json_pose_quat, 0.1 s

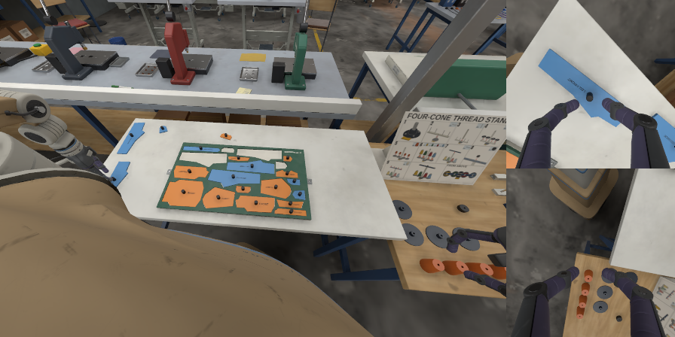R 328 -357 181, 0 0 -100, 84 54 0, 34, tips 0 -26 146, 0 25 146. L 118 697 47, 0 0 -100, 36 93 0, 34, tips 0 26 146, 0 -25 146. Base. Head 28 56. Camera 79 35 603, 49 26 -83, 47 -88 0
{"right": {"position": [0.328, -0.357, 0.181], "rotation": [0.002, -0.480, -0.877, -0.001], "gripper": 0.034, "thumb": [0.000, -0.026, 0.146], "index": [0.000, 0.025, 0.146]}, "left": {"position": [0.118, 0.697, 0.047], "rotation": [0.000, 0.185, 0.983, 0.001], "gripper": 0.034, "thumb": [0.000, 0.026, 0.146], "index": [0.000, -0.025, 0.146]}, "base": [0.000, 0.000, 0.000], "head": [0.488, 0.978]}

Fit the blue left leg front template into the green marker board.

{"right": {"position": [0.328, -0.356, 0.181], "rotation": [0.002, -0.480, -0.877, -0.002], "thumb": [0.000, -0.026, 0.145], "index": [0.000, 0.026, 0.146]}, "left": {"position": [0.118, 0.696, 0.045], "rotation": [0.001, 0.185, 0.983, 0.002], "gripper": 0.032, "thumb": [0.000, 0.023, 0.146], "index": [0.000, -0.023, 0.146]}}
